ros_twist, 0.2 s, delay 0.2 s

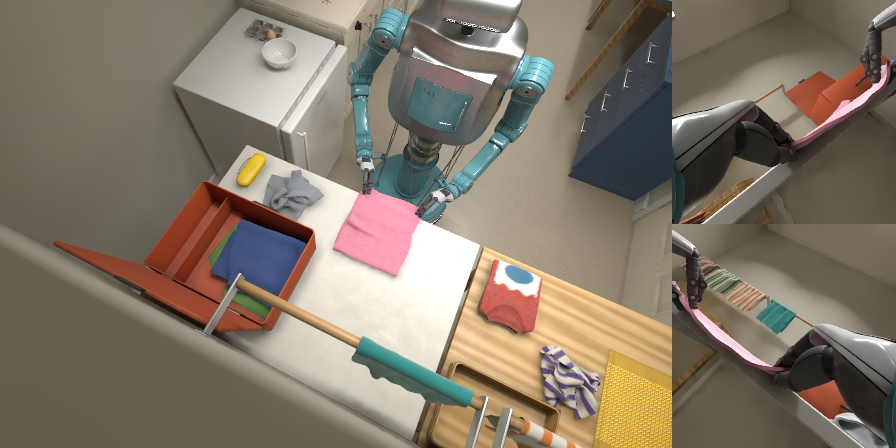R 431 -118 9, 80 35 -49, 44 20 87, 0, tips 15 37 125, 21 51 126, 3 54 126. L 432 100 7, 80 -35 -48, -44 20 -88, 0, tips 15 -38 126, 22 -52 126, 6 -51 126. Base. Camera 1135 64 1278, -38 -17 -91, -43 90 2

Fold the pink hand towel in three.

right_twist: {linear: {x: -0.049, y: -0.001, z: 0.063}, angular: {x: -0.02, y: 0.47, z: 0.01}}
right_gripper: {position: 0.000}
right_thumb: {thumb_x: 0.000, thumb_y: 0.000, thumb_z: 0.000}
right_index: {index_x: 0.000, index_y: 0.000, index_z: 0.000}
right_middle: {middle_x: 0.000, middle_y: 0.000, middle_z: 0.000}
left_twist: {linear: {x: -0.047, y: 0.000, z: 0.062}, angular: {x: 0.01, y: 0.46, z: 0.00}}
left_gripper: {position: 0.000}
left_thumb: {thumb_x: 0.000, thumb_y: 0.000, thumb_z: 0.000}
left_index: {index_x: 0.000, index_y: 0.000, index_z: 0.000}
left_middle: {middle_x: 0.000, middle_y: 0.000, middle_z: 0.000}
cmd_vel: {linear: {x: 0.000, y: 0.000}, angular: {z: 0.00}}
